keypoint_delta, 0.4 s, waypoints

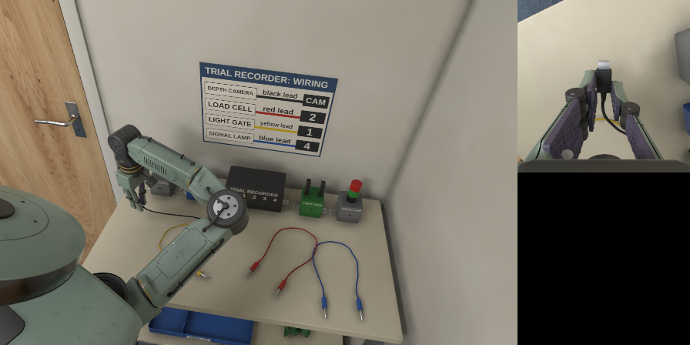R -324 854 793, 0 100 0, 49 0 87, 16. Base. Camera 933, 4 66 75, 100 -7 0

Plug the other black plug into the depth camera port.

R518487528500501522502501476 B500500500
